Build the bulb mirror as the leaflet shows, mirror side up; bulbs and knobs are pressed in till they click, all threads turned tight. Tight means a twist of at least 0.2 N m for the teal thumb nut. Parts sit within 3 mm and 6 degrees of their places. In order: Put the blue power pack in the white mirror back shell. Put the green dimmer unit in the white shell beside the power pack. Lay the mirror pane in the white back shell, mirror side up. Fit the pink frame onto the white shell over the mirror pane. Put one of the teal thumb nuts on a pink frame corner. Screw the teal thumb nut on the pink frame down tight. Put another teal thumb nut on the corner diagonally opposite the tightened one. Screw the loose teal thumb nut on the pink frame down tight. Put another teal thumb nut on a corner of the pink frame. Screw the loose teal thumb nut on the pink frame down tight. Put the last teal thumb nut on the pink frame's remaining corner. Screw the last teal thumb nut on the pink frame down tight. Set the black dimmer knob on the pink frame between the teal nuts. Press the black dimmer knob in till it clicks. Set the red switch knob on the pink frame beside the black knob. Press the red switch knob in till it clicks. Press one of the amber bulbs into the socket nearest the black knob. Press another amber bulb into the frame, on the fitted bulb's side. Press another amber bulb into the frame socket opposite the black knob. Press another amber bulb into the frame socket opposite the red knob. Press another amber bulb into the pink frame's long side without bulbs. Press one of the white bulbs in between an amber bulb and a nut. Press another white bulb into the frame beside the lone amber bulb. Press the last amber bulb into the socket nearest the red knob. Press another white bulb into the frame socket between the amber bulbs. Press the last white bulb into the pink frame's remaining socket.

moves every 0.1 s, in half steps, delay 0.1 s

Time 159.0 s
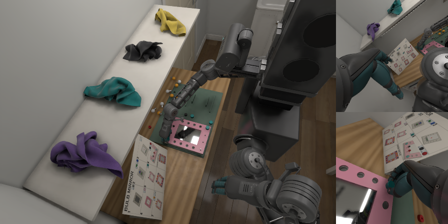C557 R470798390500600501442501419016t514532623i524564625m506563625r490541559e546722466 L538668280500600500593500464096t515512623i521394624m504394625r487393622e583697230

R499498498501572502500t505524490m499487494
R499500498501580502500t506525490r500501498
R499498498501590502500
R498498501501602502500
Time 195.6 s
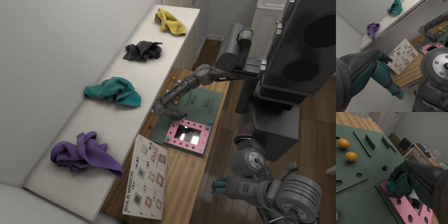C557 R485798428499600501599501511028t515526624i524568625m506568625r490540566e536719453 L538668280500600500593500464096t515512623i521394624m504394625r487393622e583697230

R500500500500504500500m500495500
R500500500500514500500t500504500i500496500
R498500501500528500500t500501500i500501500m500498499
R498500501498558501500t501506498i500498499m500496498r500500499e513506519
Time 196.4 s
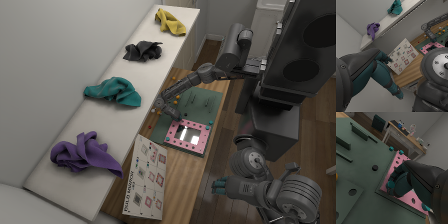C557 R484798428498600501588502452018t514531624i523565625m506563625r490540563e541722460 L538668280500600500593500464096t515512623i521394624m504394625r487393622e583697230

R503500503498614501500
R503500501498614501500r500500497e590518574
R503500501498614501500
R503500501496610501500r500501497
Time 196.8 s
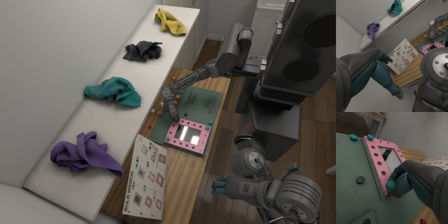C557 R484798428499600502524502403017t514531624i524564625m507563625r490540560e557726475 L538668280500600500593500464096t515512623i521394624m504394625r487393622e583697230

R504500501496604501500
R504500499498600501500e579514529
R503500497498596501500m499493498r500501498e578540504
R502500495499592503500e579566478
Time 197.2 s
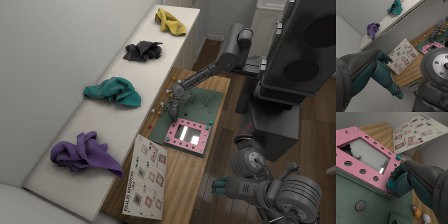C557 R485798429499600501450501413017t515531624i524564625m507563625r490541557e574728484 L538668280500600500593500464096t515512623i521394624m504394625r487393622e583697230

R502500495499590503500e570574460
R502500495498592501500
R501500496500596500500
R501500496501604502500
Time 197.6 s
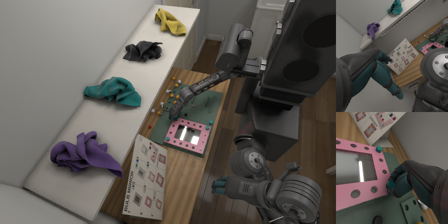C557 R485798429499600501411500454017t514531624i523564625m506562625r490542556e588741477 L538668280500600500593500464096t515512623i521394624m504394625r487393622e583697230

R501500496501612502500
R499500496501614502500
R499500496501614502500
R499500496501616502500e456538384
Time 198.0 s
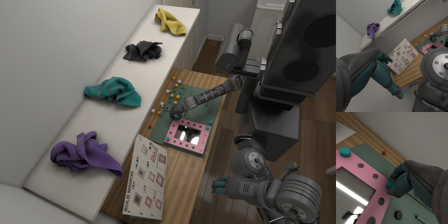C557 R485798428499600500407499538017t514531624i523564625m506562625r490542556e591755459 L538668280500600500593500464096t515512623i521394624m504394625r487393622e583697230

R499498496502596499500
R499498496502550499500
Re487500488
hold
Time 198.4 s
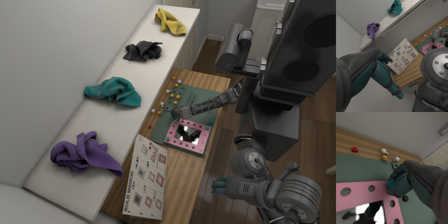C557 R485798428499600500448499585017t514531624i523564625m506562625r490542556e584760441 L538668280500600500593500464096t515512623i521394624m504394625r487393622e583697230

hold
Rt502508498i500497499m500497499
R497500499500496500500t500501500i500499500m500499500
R499500498500482500500t500498500i500502500m500502500
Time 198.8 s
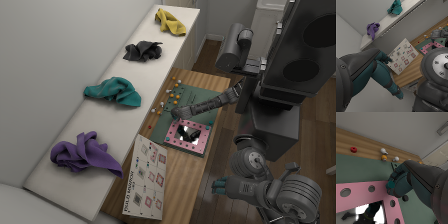C557 R485798428499600501448499585017t514531624i523564625m506562625r490542556e583760442 L538668280500600500593500464096t515512623i521394624m504394625r487393622e583697230

R499500498500464500500t500497500i500503500m500503500
R500500500500432500500e530482572
R500500500500404500500
R501498502500388500500i500499500
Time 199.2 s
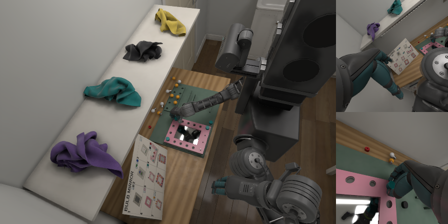C557 R485798428499600501421499561024t514528624i524567625m506566626r490542556e587758449 L538668280500600500593500464096t515512623i521394624m504394625r487393622e583697230

R500500500500386500500m500501500r500500501
R501498502501390502500m500502500r500499503e499430603
R501498502498394501500
R499500503497402499500
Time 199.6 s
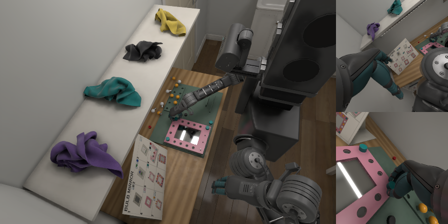C557 R485798428499600502401499485024t514527624i524566625m506567626r490542558e590747471 L538668280500600500593500464096t515512623i521394624m504394625r487393622e583697230

R497498503498408501500t501499500i500501500r500499503
R499498503498412501500r500499505
R499500503500412500500r500499505e443456519
R497500499499412498500i500501500r500500504e429454509
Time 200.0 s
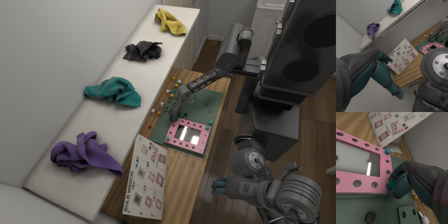C557 R485798429498600501431500428026t515526624i524567625m506567626r490540562e583735482 L538668280500600500593500464096t515512623i521394624m504394625r487393622e583697230

R496498501499406498500
R498498501500394500500
R501500496499386498500r500500501
R499498496501386497500e400482441
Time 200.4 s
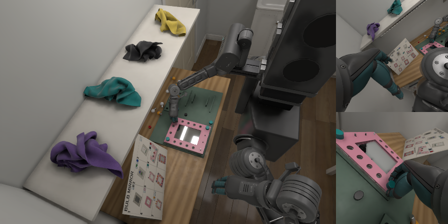C557 R485798429498600501495501400026t515526624i524568625m506567626r490540565e568729480 L538668280500600500593500464096t515512623i521394624m504394625r487393622e583697230

R497498499502386499500
R499500498502384499500
R501500497501384497500
R499498498503386497500e430470430
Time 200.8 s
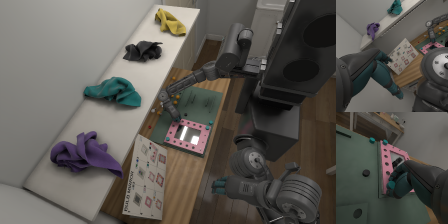C557 R485798428498600500570502429026t515526624i524568625m506567626r490540566e549725467 L538668280500600500593500464096t515512623i521394624m504394625r487393622e583697230

R499498498504386499500
R499498498504386499500
R499498498504414499500
R500498500504458499500
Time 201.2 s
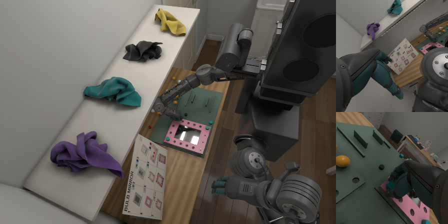C557 R485798428498600500600502501026t515526624i524568625m506567626r490540566e537720455 L538668280500600500593500464096t515512623i521394624m504394625r487393622e583697230

hold
hold
Rm501498500
R500500500500502500500t500504501i500496501m501494500
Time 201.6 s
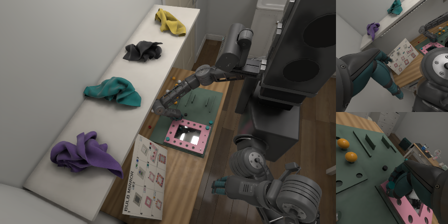C557 R485798428499600501599501511026t515526624i524568625m506567626r490540566e536720453 L538668280500600500593500464096t515512623i521394624m504394625r487393622e583697230

R500500500500506500500
R500500500500518500500t500504500i500495500m500499499
R498500501500536500500t500500499i500493499
R498502501498568501500t501504499i500497499m499496499e516508522
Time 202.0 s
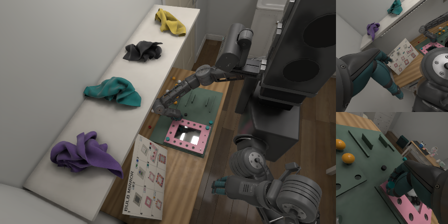C557 R485798428499600501600501502021t514529625i524564626m507565626r490540566e536720454 L538668280500600500593500464096t515512623i521394624m504394625r487393622e583697230

R500500500498596501500t501509498i499495498m499493498r500500499
R501500502498610501500t502513497i498494498m500493498r500500497
R500500500498612501500t502513497i498492498m500493498
R501500502498612501500t502512497i499494498m500494498r500500497e575522571
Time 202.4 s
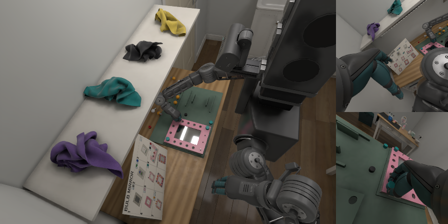C557 R485798428499600501578502438018t514530624i524563625m506563625r490540564e543723461 L538668280500600500593500464096t515512623i521394624m504394625r487393622e583697230

R501500502498614501500t502513497i499493498r500500497
R501500502498614501500t502513496i499492498m500493497
R501500502498612501500t502515496m500492497r500500497e593514562
R501500502498608501500
